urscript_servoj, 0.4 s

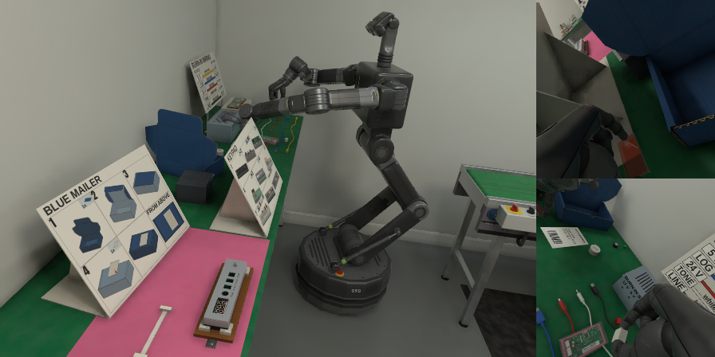R joints 66 51 -55 123 55 -87 48, 453 -174 199, 0 0 -100, 97 24 0, 5, tips 15 32 124, 16 59 126, 6 45 63, -10 43 56, -22 42 51. L joints 89 12 -116 46 -107 85 -61, 629 244 47, 0 0 -100, -18 -98 0, 33, tips 15 -14 124, 16 -80 125, 7 -44 65, -10 -41 58, -21 -41 52. Torso joints 313. Base. Camera 663 1741 726, -10 -89 -44, -99 7 8
servoj([1.1577, 0.8852, -0.9633, 2.1539, 0.9672, -1.5113, 0.8430]) # right
rq_move(242) # right
set_thumb([0.015, 0.032, 0.124]) # right
set_index([0.016, 0.059, 0.126]) # right
set_middle([0.006, 0.045, 0.063]) # right
set_ring([-0.010, 0.043, 0.056]) # right
set_little([-0.022, 0.042, 0.051]) # right
servoj([1.5455, 0.2126, -2.0332, 0.8037, -1.8697, 1.4811, -1.0570]) # left
rq_move(168) # left
set_thumb([0.015, -0.014, 0.124]) # left
set_index([0.016, -0.080, 0.125]) # left
set_middle([0.007, -0.044, 0.065]) # left
set_ring([-0.010, -0.041, 0.058]) # left
set_little([-0.021, -0.041, 0.052]) # left
set_torso([0.313])
set_base([0.000, 0.000, 0.0000])

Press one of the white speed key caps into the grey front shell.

rq_move(254) # right
set_thumb([0.017, 0.049, 0.118]) # right
set_index([0.019, 0.042, 0.119]) # right
set_middle([0.006, 0.044, 0.064]) # right
set_little([-0.021, 0.041, 0.052]) # right
servoj([1.6011, 0.3501, -2.0585, 1.2416, -1.9116, 1.5323, -0.8239]) # left
rq_move(206) # left
set_thumb([0.016, -0.023, 0.123]) # left
set_index([0.016, -0.070, 0.124]) # left
set_middle([0.007, -0.045, 0.063]) # left
set_ring([-0.010, -0.042, 0.056]) # left
set_base([0.000, 0.000, 0.0002])
